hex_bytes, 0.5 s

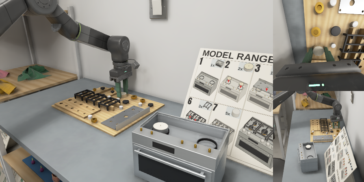R -81 366 931, 0 100 0, -55 0 -84, 40. Base. Camera 393, -1 36 93, 100 4 0

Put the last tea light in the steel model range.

7FB7FF7FD812807803BCA800800800
